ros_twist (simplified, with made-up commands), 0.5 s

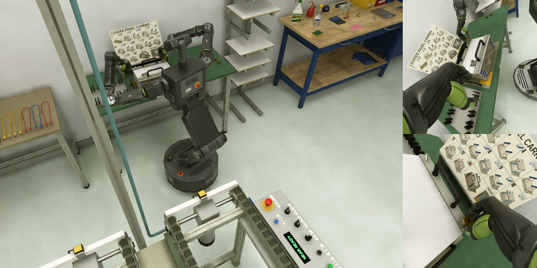R 493 -150 1037, -1 1 -100, 97 24 -1, 22, tips 16 28 124, 21 66 126, 3 64 126, -13 59 122, -28 61 109. L 341 275 1164, 0 0 -100, -43 90 0, 50, tips 15 -15 124, 21 -79 125, 4 -79 125, -13 -80 121, -28 -81 110. Base. Camera -1396 1065 2442, 52 -45 -73, -66 -75 -1

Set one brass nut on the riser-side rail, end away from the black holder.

right_twist: {linear: {x: -0.002, y: 0.001, z: -0.008}, angular: {x: 0.00, y: 0.00, z: 0.00}}
right_gripper: {position: 0.007}
right_thumb: {thumb_x: -0.002, thumb_y: -0.002, thumb_z: 0.002}
right_index: {index_x: 0.000, index_y: 0.000, index_z: 0.000}
right_middle: {middle_x: -0.002, middle_y: -0.001, middle_z: 0.001}
right_ring: {ring_x: 0.000, ring_y: 0.000, ring_z: 0.000}
right_little: {little_x: 0.000, little_y: 0.000, little_z: 0.000}
left_twist: {linear: {x: 0.000, y: 0.000, z: 0.000}, angular: {x: 0.00, y: 0.00, z: 0.00}}
left_gripper: {position: 0.050}
left_thumb: {thumb_x: 0.000, thumb_y: 0.000, thumb_z: 0.000}
left_index: {index_x: 0.000, index_y: 0.000, index_z: 0.000}
left_middle: {middle_x: 0.000, middle_y: 0.000, middle_z: 0.000}
left_ring: {ring_x: 0.000, ring_y: 0.000, ring_z: 0.000}
left_little: {little_x: 0.000, little_y: 0.000, little_z: 0.000}
cmd_vel: {linear: {x: 0.000, y: 0.000}, angular: {z: 0.000}}
